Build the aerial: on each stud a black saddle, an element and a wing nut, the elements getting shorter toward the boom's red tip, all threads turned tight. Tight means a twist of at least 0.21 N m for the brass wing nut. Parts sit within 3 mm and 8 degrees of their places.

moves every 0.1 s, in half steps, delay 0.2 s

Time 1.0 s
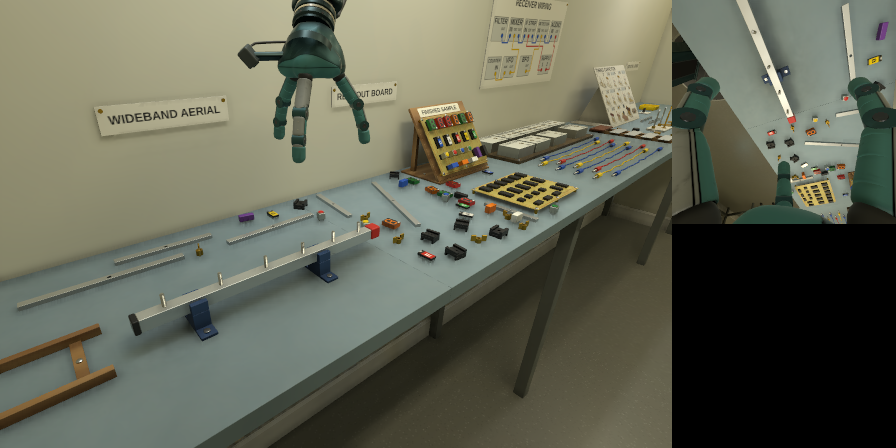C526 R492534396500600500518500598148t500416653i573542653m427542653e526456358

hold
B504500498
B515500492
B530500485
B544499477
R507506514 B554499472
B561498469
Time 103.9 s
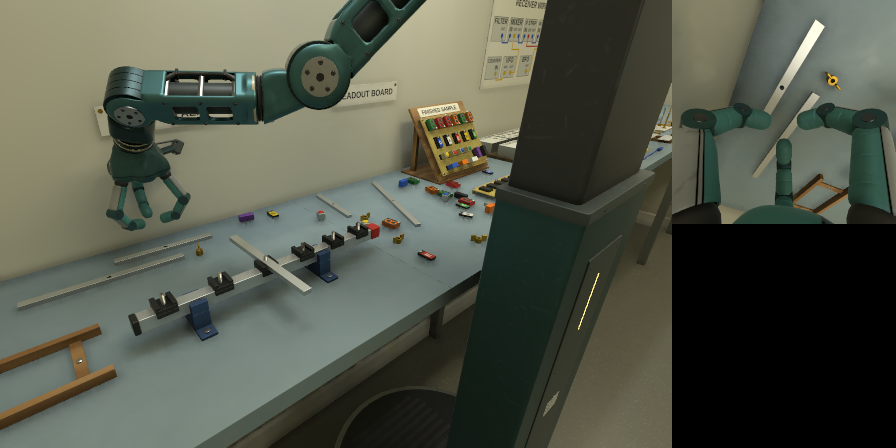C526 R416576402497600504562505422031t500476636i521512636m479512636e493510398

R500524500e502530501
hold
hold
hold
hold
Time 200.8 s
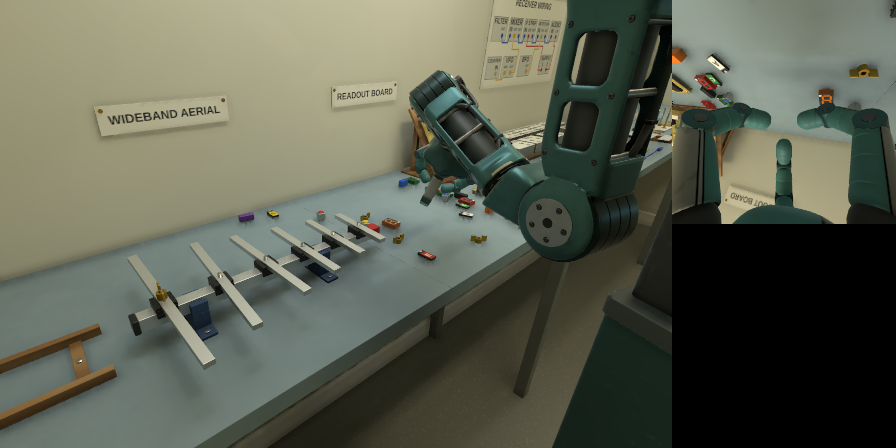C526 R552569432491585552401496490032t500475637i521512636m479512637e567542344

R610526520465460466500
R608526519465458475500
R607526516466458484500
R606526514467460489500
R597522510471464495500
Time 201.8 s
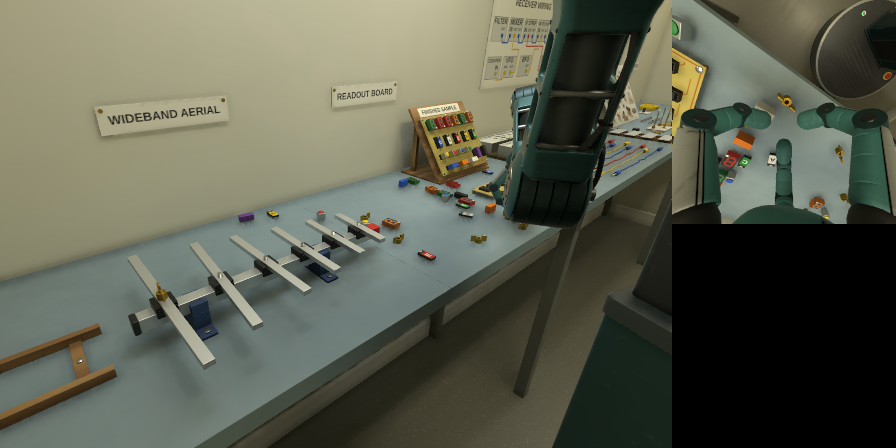C526 R601581436500600501430501429032t500475637i521512636m479512637e568542362

hold
hold
R499516497498498499500
R498530495
R499540493500498500500
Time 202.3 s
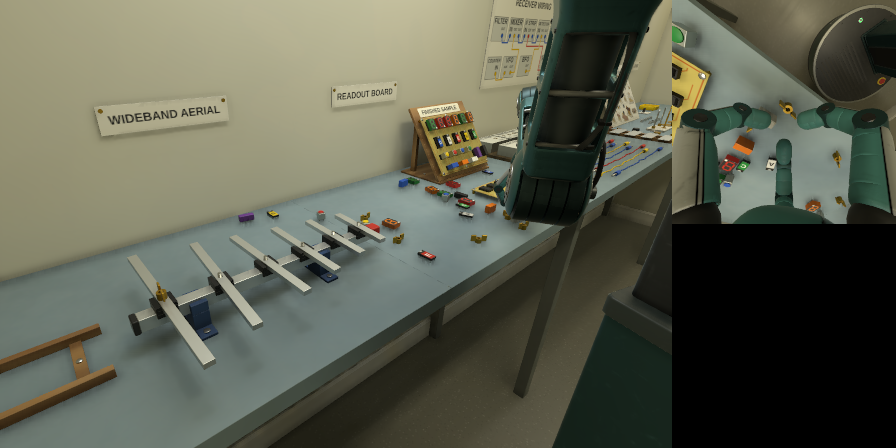C526 R603582436500600501431501427032t500475637i521512636m479512637e569542363

R499538497
R500532500
R500522500
R500514500
R500508500
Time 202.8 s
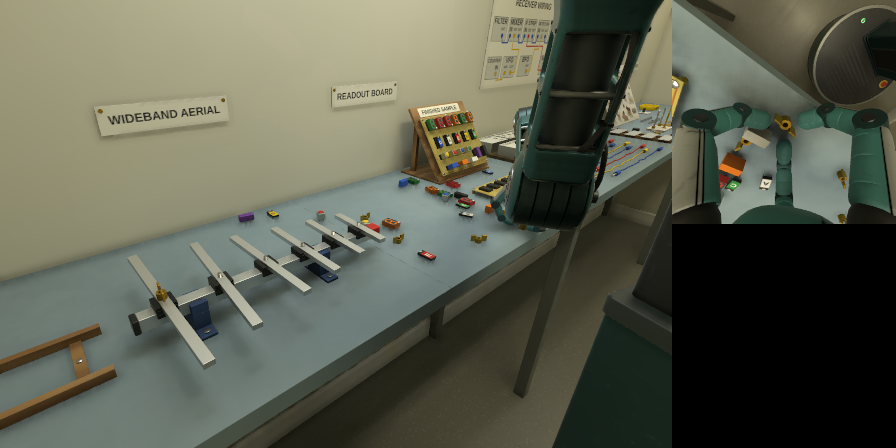C526 R603591435500600500432500426032t500475637i521512636m479512637e568542361

hold
hold
Rt500503500i498499500m503498500
R500500500t500505500i496498500m505497500
Rt500505500i496498500
Rt500504500i496498500m505497500
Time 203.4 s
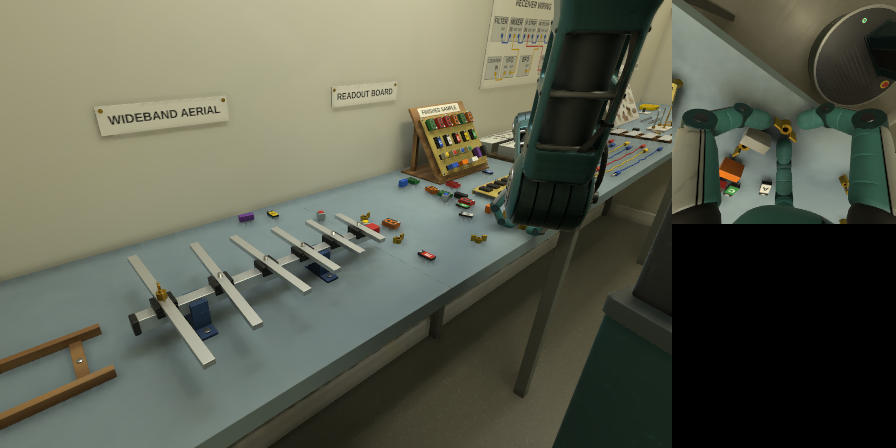C526 R603592435500600500432500426030t500477637i521512636m480512637e568542361

Rt500503500i496498500m505497500
Rt500503500i496498500m505497500
Rt500504500i496498500m505497500
Rt500504500i496498500m505497500
Rt500504500i496498500m505497500
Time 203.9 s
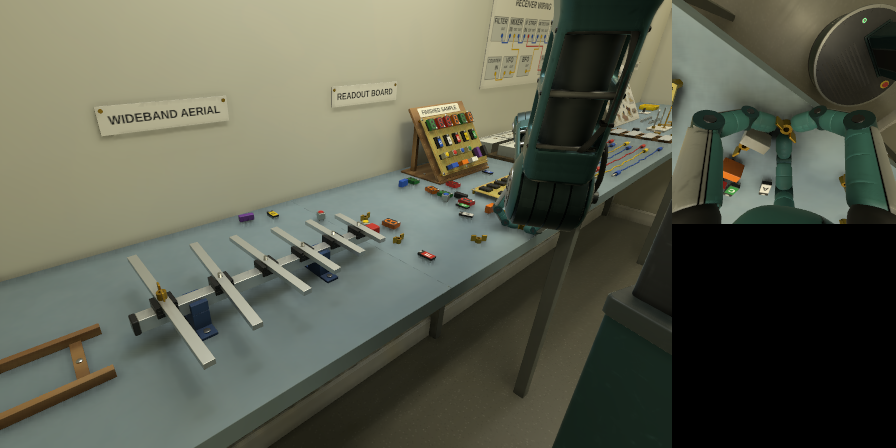C526 R603592435500600500432500426015t500483637i515508636m488507637e568542361

Rt500505500i500500499m500500499
Rt500501499i499499499m501499499
Rt500502498i495497497m504498497
Rt500503496i492495495m507496495
Rt500505496i491495494m508496494
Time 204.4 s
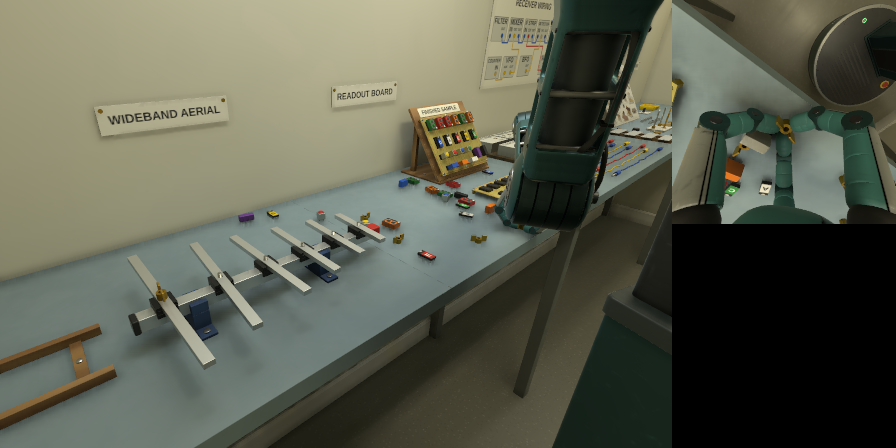C526 R603592435500600500432500426010t500487637i514508637m490506637e568542361

R500498500i492496495m507496496
R500492500m506497496
R500486500
R500476500m506497496
R500468500
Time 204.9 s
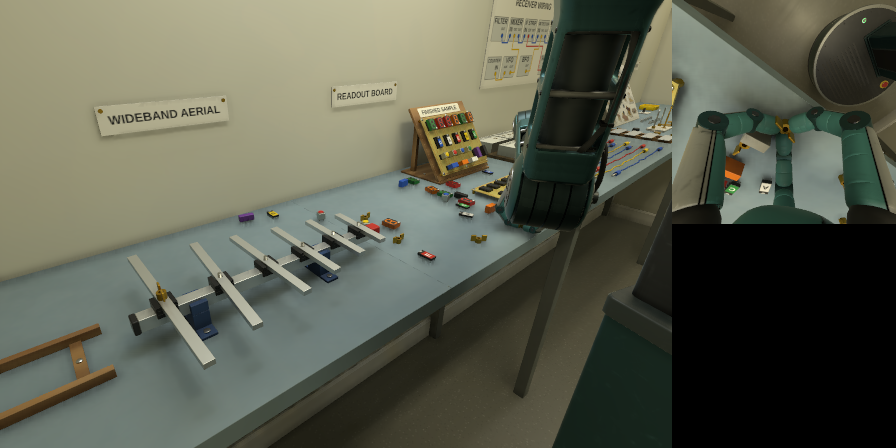C526 R603591435500600500432500426007t500487636i513507636m492505636e568542361

R500458500
R500458500
R500472500
hold
R500498500
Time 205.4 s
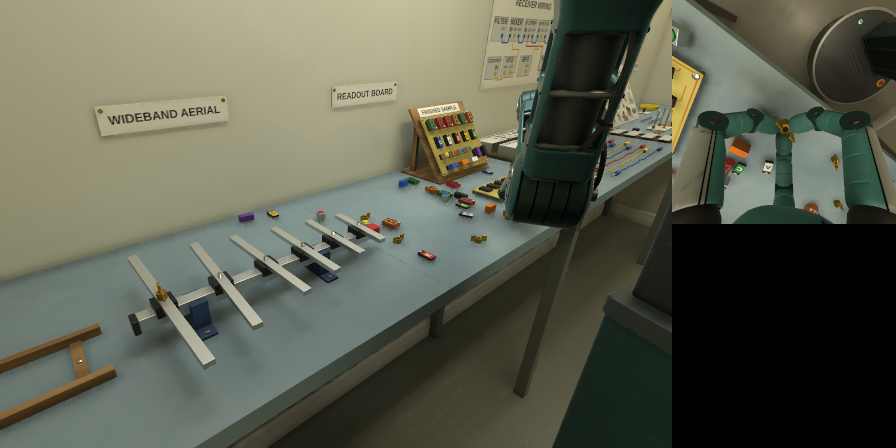C526 R603582435500600501432501426007t500487636i513507636m492505636e568542362

hold
R497498501
R484496501504506500500
R468492503510514498500
R446486502517524497500
R427482501521530497500
